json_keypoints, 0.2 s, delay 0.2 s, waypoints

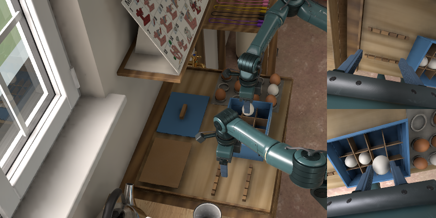R 464 -117 140, 0 -1 -100, -19 -98 1, 40. L 539 144 140, 0 0 -100, -19 -98 0, 86. Base. Camera 513 1111 1428, 15 -68 -72, -99 -10 -11
{"right": {"points": [464.5, -116.0, 260.4, 469.9, -87.4, 140.2, 458.4, -146.0, 140.6]}, "left": {"points": [539.1, 143.6, 259.7, 529.0, 91.9, 139.5, 549.2, 196.2, 139.8]}, "base": [0.0, 0.0, 0.000]}

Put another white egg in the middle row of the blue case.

{"right": {"points": [464.8, -109.8, 259.6, 471.1, -81.9, 139.7, 460.3, -137.7, 139.6]}, "left": {"points": [538.7, 142.8, 259.6, 528.5, 91.0, 139.5, 548.8, 195.3, 139.8]}, "base": [-0.4, -0.2, 0.000]}
